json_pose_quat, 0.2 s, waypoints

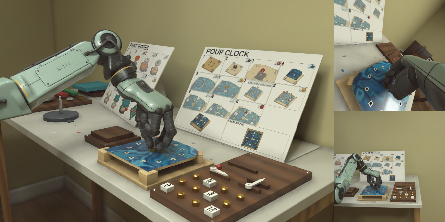R 617 115 877, 2 1 -100, 70 -71 1, 0, tips 9 50 144, 30 60 146, 9 74 150, -13 50 68. Camera 396 -686 1164, 29 93 -24, 95 -30 0
{"arm": {"position": [0.617, 0.115, 0.877], "rotation": [0.001, 0.925, 0.379, 0.008], "gripper": 0.000, "thumb": [0.009, 0.050, 0.144], "index": [0.030, 0.060, 0.146], "middle": [0.009, 0.074, 0.150], "ring": [-0.013, 0.050, 0.068]}}

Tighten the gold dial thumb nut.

{"arm": {"position": [0.614, 0.111, 0.871], "rotation": [-0.002, 0.994, 0.105, 0.003], "thumb": [0.021, 0.060, 0.141], "index": [0.029, 0.059, 0.146], "middle": [0.008, 0.059, 0.145], "ring": [-0.013, 0.051, 0.068]}}
